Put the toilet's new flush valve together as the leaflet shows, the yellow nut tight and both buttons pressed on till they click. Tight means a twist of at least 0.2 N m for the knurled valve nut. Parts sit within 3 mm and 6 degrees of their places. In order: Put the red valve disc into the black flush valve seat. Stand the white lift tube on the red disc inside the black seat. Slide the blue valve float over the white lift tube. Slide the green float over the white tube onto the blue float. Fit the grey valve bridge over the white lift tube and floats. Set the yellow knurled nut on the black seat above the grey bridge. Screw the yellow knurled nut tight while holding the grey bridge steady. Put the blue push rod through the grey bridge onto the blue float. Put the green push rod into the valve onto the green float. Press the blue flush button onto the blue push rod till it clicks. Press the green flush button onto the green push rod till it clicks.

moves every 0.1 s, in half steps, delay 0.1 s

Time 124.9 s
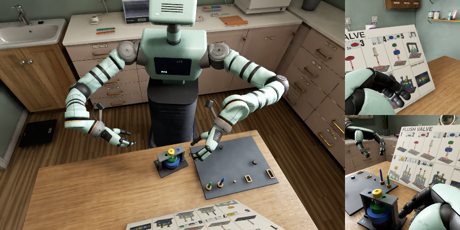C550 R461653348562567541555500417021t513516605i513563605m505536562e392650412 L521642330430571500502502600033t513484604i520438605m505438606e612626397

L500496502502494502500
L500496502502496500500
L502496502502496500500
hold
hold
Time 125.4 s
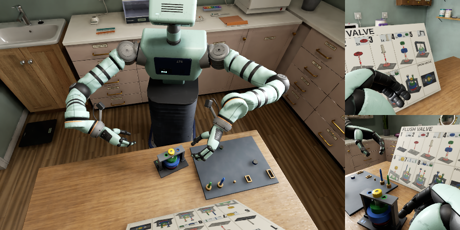C550 R461653348562567541555500417021t513516605i513563605m505536562e392650412 L522642330429570498497500600033t513484604i520438605m505438606e612625397

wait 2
Li500499501m500501499
Lt499506502i498492502m499508496
Lt499516501i496483501m499519483
Lt500523500i496478499m500524467
Lt501521498i495481497m501517463
Li496489497m501507475
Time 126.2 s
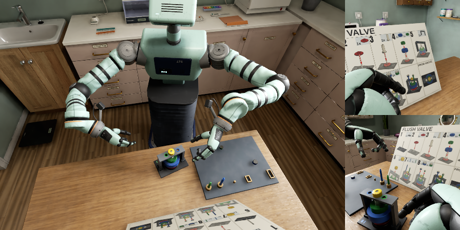C550 R461653348562567541555500417021t513516605i513563605m505536562e392650412 L522642330429570498496500600050t512502605i517418606m504461581e612625397

Lm500501491
Lm500500497
hold
hold
Lm500500499
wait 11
L520506498500498500500t499494501i499502501
L545518490500494498500t499488501i499508501
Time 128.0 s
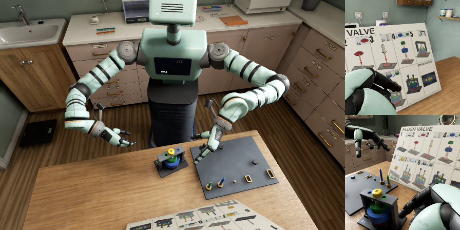C550 R461653348562567541555500417021t513516605i513563605m505536562e392650412 L522642330429570498496500600060t513510603i513413604m505464563e612625397

L565526481500490498500t500485501i500512501
L579532478500488498500t500488500i500512500
L585536477501488496500t500489500i500510500
L587538476501488496500t500488500i500511500
L585538477499486496500t500487500i500511500
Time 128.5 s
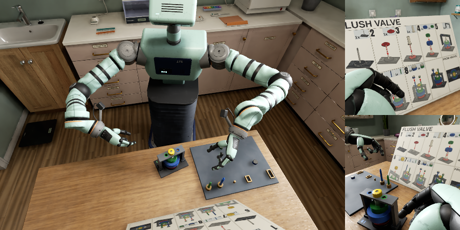C550 R461653348562567541555500417021t513516605i513563605m505536562e392650412 L543652323431572491487499599033t513492605i513429606m505464563e620628406

L579538476499486496500t500489500i500511500
L557542479501490496500t500492500i500506500
L529546483502492498500t500498500i500506500
L504542489t500501500i500502500
L488530494t501493498i501510498m500500499
